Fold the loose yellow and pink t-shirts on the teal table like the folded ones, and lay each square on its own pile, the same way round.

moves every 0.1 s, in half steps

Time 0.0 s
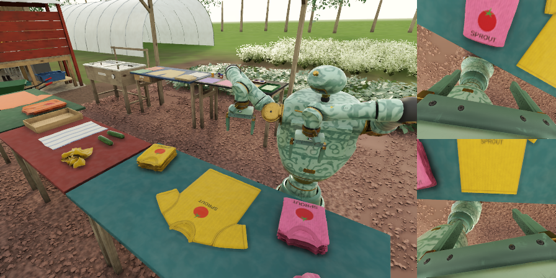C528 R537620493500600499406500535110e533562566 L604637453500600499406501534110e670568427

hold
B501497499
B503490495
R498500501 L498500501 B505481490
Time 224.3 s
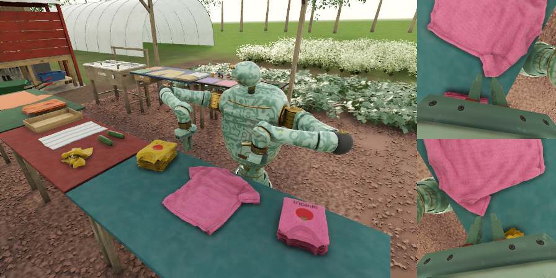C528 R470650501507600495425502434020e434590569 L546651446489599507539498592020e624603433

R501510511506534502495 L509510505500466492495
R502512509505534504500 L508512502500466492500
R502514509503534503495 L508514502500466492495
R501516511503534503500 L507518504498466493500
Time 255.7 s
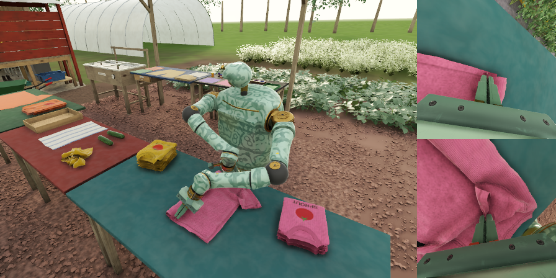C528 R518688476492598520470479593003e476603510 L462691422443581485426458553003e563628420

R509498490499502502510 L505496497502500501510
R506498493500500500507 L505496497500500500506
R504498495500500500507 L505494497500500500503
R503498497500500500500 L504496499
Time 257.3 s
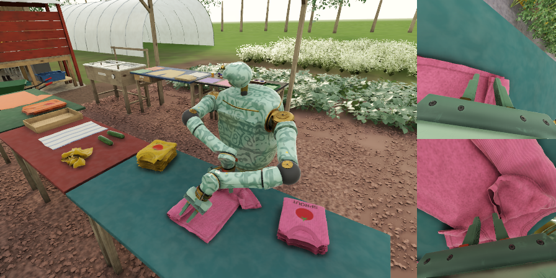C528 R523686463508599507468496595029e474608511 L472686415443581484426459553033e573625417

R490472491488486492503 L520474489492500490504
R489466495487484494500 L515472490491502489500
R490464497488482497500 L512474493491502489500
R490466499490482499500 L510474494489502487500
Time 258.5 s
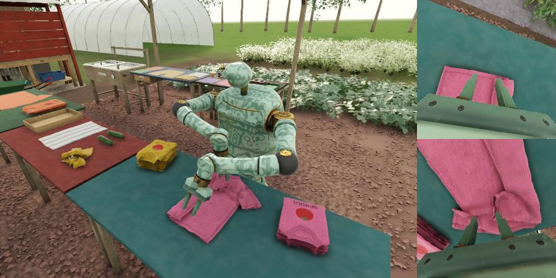C528 R516668463511599492438513578040e461599519 L477672412462587470421486560040e569614417

hold
hold
hold
R492498508 L513496499501502498500e511490497
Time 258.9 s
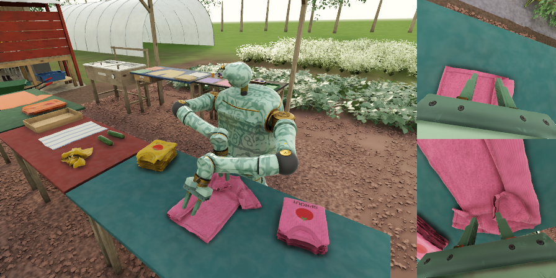C528 R516668463511599492438513577040e461599519 L477672412462588470422486560040e568614417

R481494516 L526494495501504496500
R469492523499500502500 L542492491502508492500
R459492528 L556490486503512490500
R449492536499500502500 L571488484504514486500
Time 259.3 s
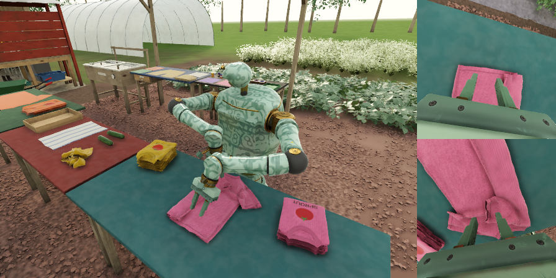C528 R508667469510599491438513577040e455597524 L487670409465590474425490566040e576611415

R441490540499500504500 L579488484504516485500
R436492538498500506500e455494550 L582486487504520485500
R434492538500500506500e457496552 L584488490505522483500
R435494534500500506500 L578490496505522483500
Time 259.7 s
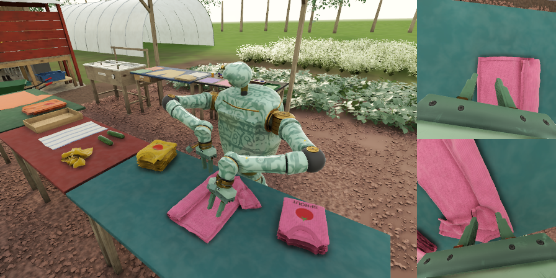C528 R494665477507599490437512577040e446596535 L505668406473595482435496576040e590609414

R438494529498500508500 L567492506505522483503
R444496522498500508500 L554496517504524485500
R448498517498500508500 L543498526502526484500
R449502505497502510500 L532500534502526486500
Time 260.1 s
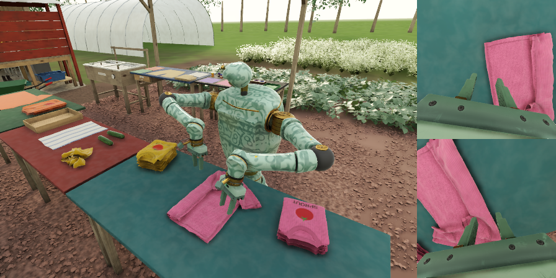C528 R482664481501599488437510577040e440595544 L516667411481598489450500586043e598608415

R446504494495504509500 L527500538502526486500
R442504484495504511500 L524502542500526485500
R440506477495504511500 L521504545499526487500
R438508469494506513500 L518504546501526488500
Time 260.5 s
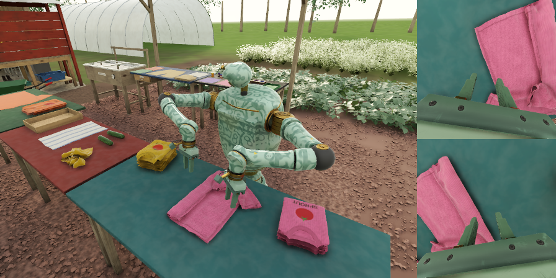C528 R469666477493598484439508579040e438596547 L521668420489599492468504595043e598607415

R436510460492506512500 L517504546501526488500
R438512454492506512500 L515506545501526490500
R441512451494506515500 L512506547501526490500
R444512445493506517500 L508508548502528492500
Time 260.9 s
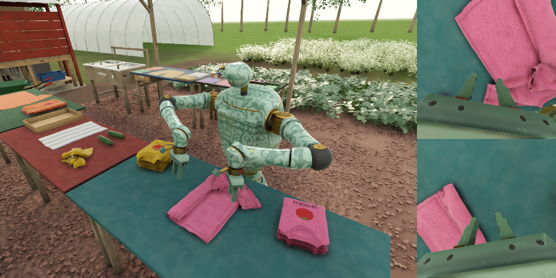C528 R455668467482596480442506581040e439599544 L523669430495600494488505599043e596607414

R448512440492508514500 L501508550504528493500
R453514435494508515500 L485510556504526495500e459494497
R460514433493508517500 L468512564504526495500
R469514438496506515500 L457512565504522495500
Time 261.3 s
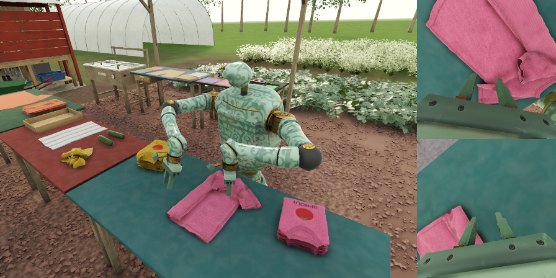C528 R446672453471593478446503584040e445604535 L519671442499600497508503600043e587606414

R476512442496506514500 L452512564505518497500
R483510448496506514500 L452512555504516499500
R489508456495506511500 L458510547502514501500
R494506467496504507500 L468506535500508500500
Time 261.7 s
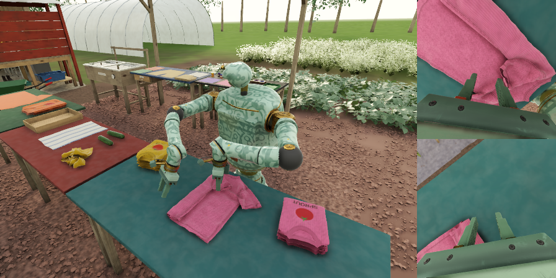C528 R442674442462590478450500586040e453608525 L509674453500600499519501598043e571608416

R496504476498502506500 L477504525502506501500
R499502487 L488502513
hold
hold
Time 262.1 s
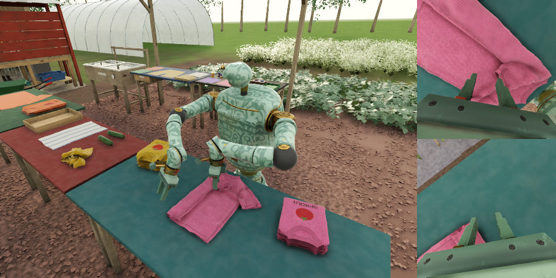C528 R441675440461589478450499587040e456610522 L506675456500600500521500598043e567608417

hold
B500500501
B500500508
B501500522
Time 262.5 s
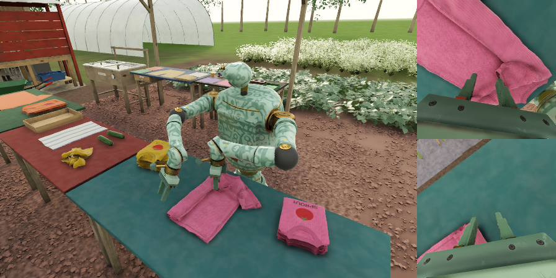C528 R443675438461589477449500586040e456610522 L508675455500600500519500598043e568608417

B501501539
B501501552
B501501561
B501501567
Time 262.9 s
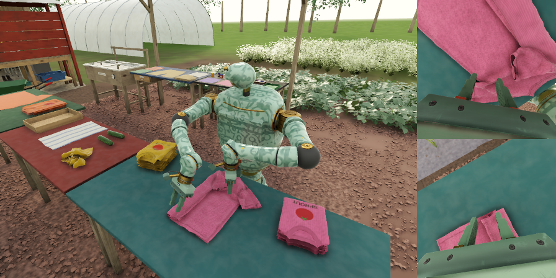C528 R463674419465589471435499576040e462610506 L525675446500600500503500600043e588608418

B501501569
B501501567
B501501560
B501501549
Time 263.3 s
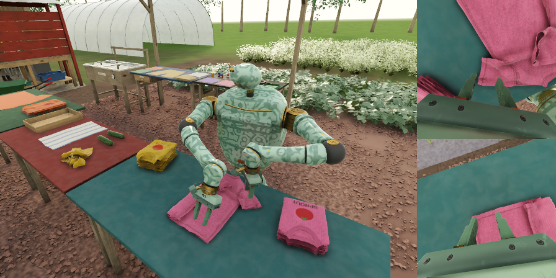C528 R491674402471589465422499563040e473610486 L546675440499600500484500599043e614608425

B501501536
B501500521
hold
hold
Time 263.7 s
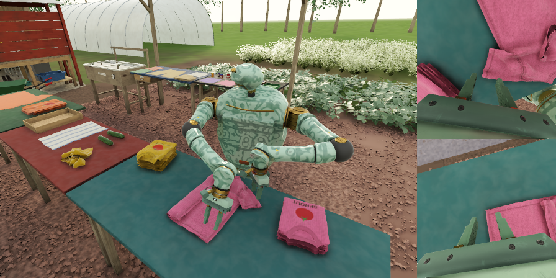C528 R498675398473589464419499558040e478610479 L551675439499600500479500598043e623608429

hold
hold
hold
hold
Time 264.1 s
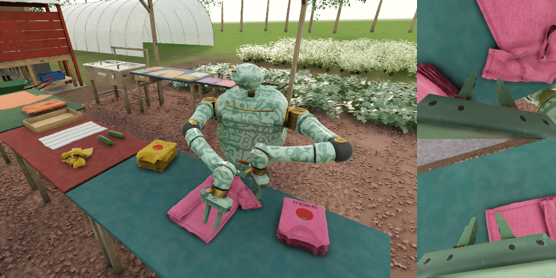C528 R498674398473589464419499558040e478610479 L551675439500600500479500598043e622608429

R499516502 L499520502
R502532501 L501540502
R502540501 L502548501
R502536501498500499500 L500544500
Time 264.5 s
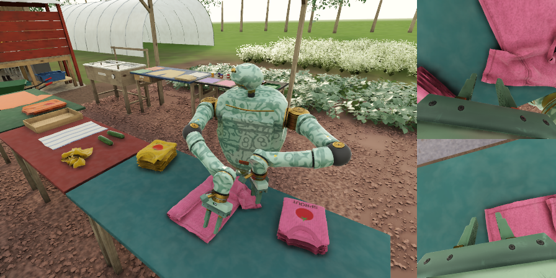C528 R499681398473589464419500558040e479613479 L552683439500600500479500598043e622613429

R500520500 L499526502
R501506502
hold
hold
